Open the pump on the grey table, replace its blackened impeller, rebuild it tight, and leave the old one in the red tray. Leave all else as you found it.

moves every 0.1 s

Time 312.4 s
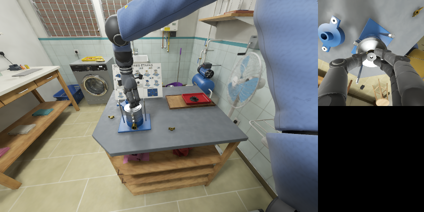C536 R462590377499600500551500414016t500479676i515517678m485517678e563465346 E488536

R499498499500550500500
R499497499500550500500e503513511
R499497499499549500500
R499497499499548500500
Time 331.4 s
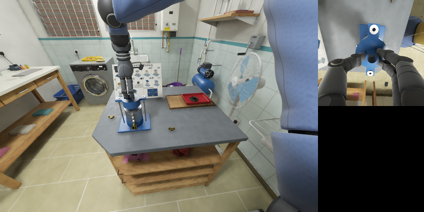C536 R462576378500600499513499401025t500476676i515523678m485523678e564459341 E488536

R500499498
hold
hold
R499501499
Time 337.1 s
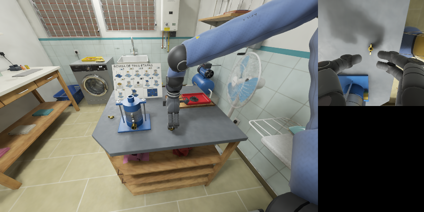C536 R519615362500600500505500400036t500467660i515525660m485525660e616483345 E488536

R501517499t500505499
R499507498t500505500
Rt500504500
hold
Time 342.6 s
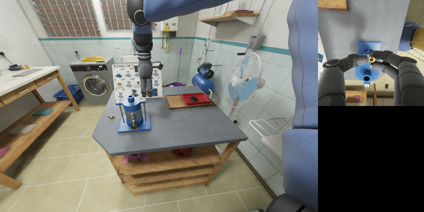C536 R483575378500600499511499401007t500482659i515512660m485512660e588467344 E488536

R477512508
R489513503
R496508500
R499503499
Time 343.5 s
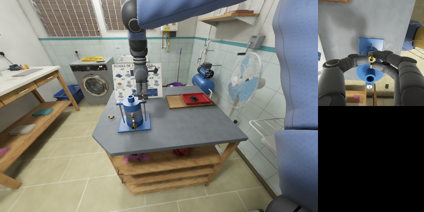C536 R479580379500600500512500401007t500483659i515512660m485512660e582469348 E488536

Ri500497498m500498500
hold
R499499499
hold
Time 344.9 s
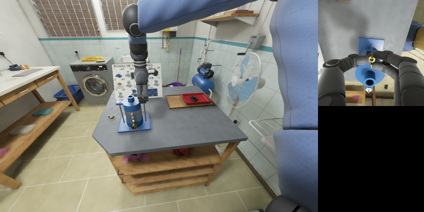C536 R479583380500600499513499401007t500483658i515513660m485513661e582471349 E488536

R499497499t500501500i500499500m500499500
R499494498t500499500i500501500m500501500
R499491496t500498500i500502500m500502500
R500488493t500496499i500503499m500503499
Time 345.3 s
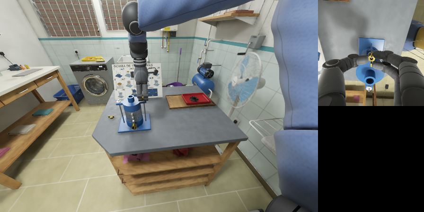C536 R479581379500600500512500401009t500482658i515514660m485514661e583470348 E488536

R501488490t500493500i500508500m500509500
R501491488t500486500i500515500m500516499e503494495
R501495488t500483505i500522506m500522505
R500497489t500481514i500521516m500521515
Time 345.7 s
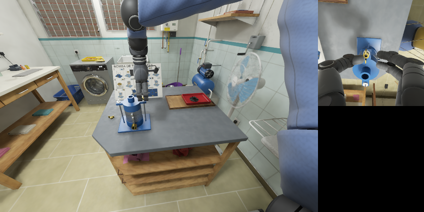C536 R480578375500600501512501401036t500469659i515527661m485528661e584468346 E488536

R502499490t500483517i500521517m500520517
R509499491m500512511
R516498490
R515498484
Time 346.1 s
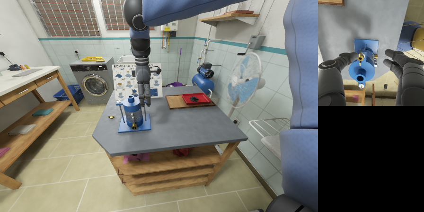C536 R484578371500600500512500401074t500452677i515548678m485548678e589468345 E488536

R507499479
R496500478t500501499e499498498
R486499480
R479499488t500502500
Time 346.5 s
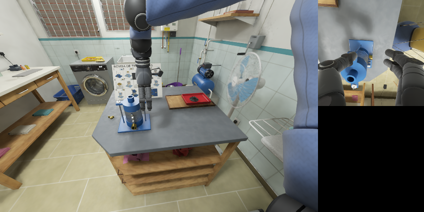C536 R484578363500600501511501401076t500450676i515549678m485548678e589467343 E488536

R474499498t500502500
R478500509
R486500517
R497499521t500497500e496503503
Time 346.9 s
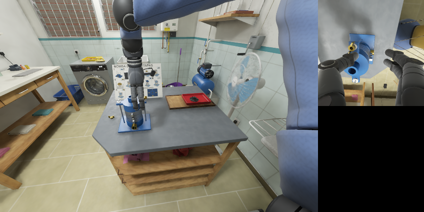C536 R476578366500600500512500401072t500454676i515549678m485548678e582467346 E488536

R507499520t500496500e505502500
R516499513
R521499505t500496501
R520499494
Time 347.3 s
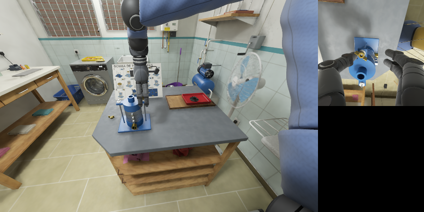C536 R481578372500600500513500401076t500450676i515549678m485548678e587468345 E488536

R516499485
R507499478
R497499476
R486499481t500504499e490497500
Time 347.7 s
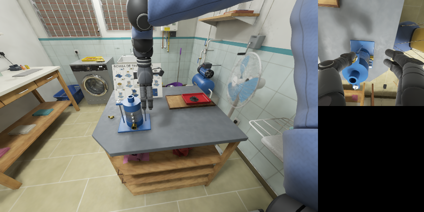C536 R485578366499600501512501401080t500446677i515549678m485548678e591468344 E488536

R479499488e482497503
R473499498t500504499e479500506
R475500508t500501500e479502508
R485500517e488503506
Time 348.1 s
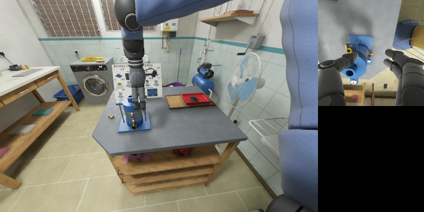C536 R477578364500600500512500401072t500454676i515549678m485548678e582466345 E488536

R496499521t500497501
R508499519t500496501
R516499514t500495501
R520499505
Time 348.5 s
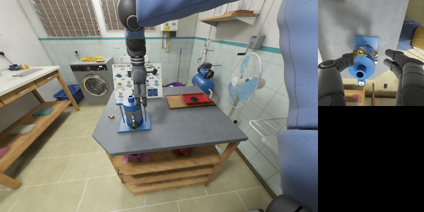C536 R479578372500600500513500401075t500451677i515549678m485548678e584468346 E488536

R520499495t500497500
R515499485
R508499478e510498495
R497499477t500502500
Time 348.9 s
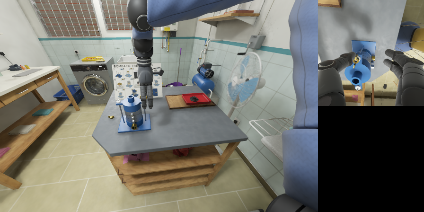C536 R485579367500600500513501401080t500446677i515549678m485548678e591468343 E488536

R487499480t500504500
R479500488t500505500
R473500497t500506499
R474500508t500502500
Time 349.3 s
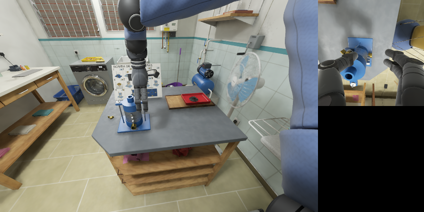C536 R479579363500600501511501401073t500453676i515549678m485548678e584467345 E488536

R483500516t500499500
R496499520e496502503
R507499520t500496500
R516499514t500495500
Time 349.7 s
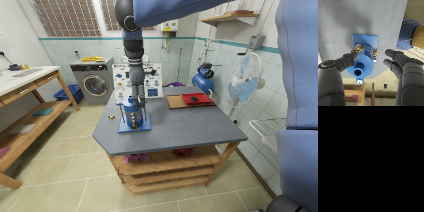C536 R477579371500600500512500401072t500454676i515549678m485548678e582467346 E488536

R520499506t500495500
R520499495
R517499485t500498501
R508499479e510498495
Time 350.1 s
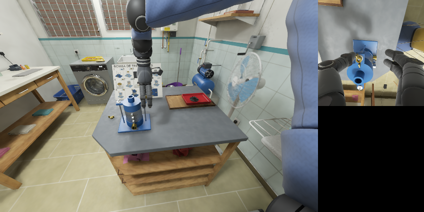C536 R485579370499600500513500401079t500447676i515549678m485548678e590468344 E488536

R498499477t500502500e501497496
R487499480t500504500
R479499486t500506500
R473499497t500505500
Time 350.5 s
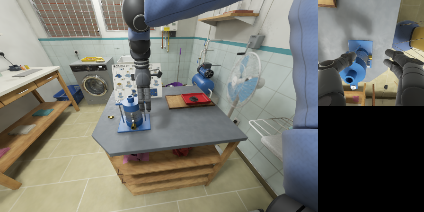C536 R482579362500600501510501400076t500450677i515549678m485548678e587466344 E488536

R472500507t500502500
R483500516
R494499520t500497500
R500499514
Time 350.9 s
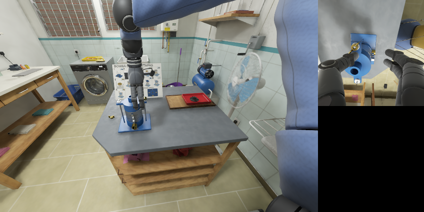C536 R475579368500600500512500401072t500454677i515549678m485548678e581467346 E488536

Rt500496500
Rt500496500
Rt500496500
R500499500
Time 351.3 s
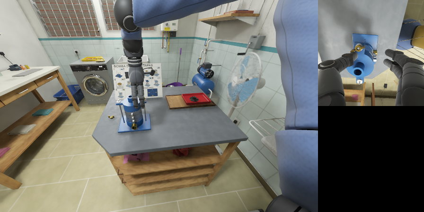C536 R475579369500600500513500401075t500450677i515549678m485548678e581468347 E488536

R504499504t500498500e504500499
R509499508e507500499
R514499507e512502499
R516499503
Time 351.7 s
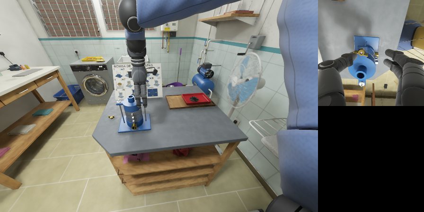C536 R479579372500600500513500401076t500449676i515549678m485548678e584468346 E488536

R516499497
R514498492
R509498490t500502500
R504498491
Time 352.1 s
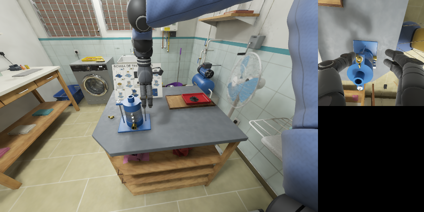C536 R485579370499600500513500401079t500447677i515549678m485548678e590468344 E488536

R502499491t500504500
R501499491
R500499491t500505500
R499499491t500506500
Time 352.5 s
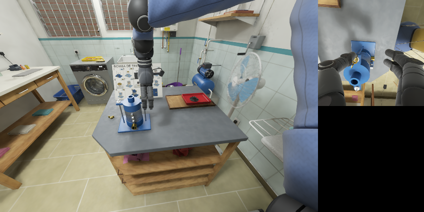C536 R486579367500600500512500401079t500447677i515549678m485548678e591468344 E488536

R498499490
R497499491t500507500
R497499494
Rt500507500
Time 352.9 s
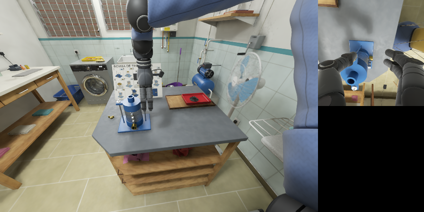C536 R485579365500600501512501401077t500449677i515549678m485548678e591468344 E488536

hold
hold
Rt500505499
R499498499t500507495i500496497m500496497
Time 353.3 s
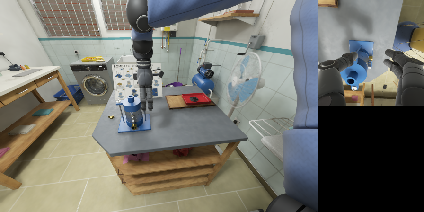C536 R485579365500600500512500401075t500451677i515549678m485548678e591468344 E488536

R500495505t500510489i500488485m500488485
R502491512t500511484i500488484m500487483e502498497
R502487509t500510486i500489486m500489487e502495495
R498485503t500507492i500490494m500490495e499494495
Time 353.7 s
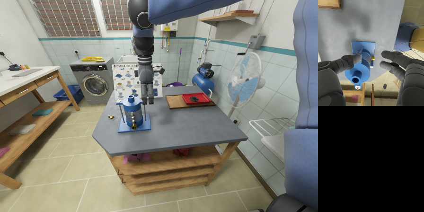C536 R486576368500600500512500401048t500464662i515535663m485534662e592466342 E488536

R485482504i500490498m500490499
R471481507t500502499i500494499m500494499
R457487511t500504500i500495499m500496499
R450495514t500505500e451498509
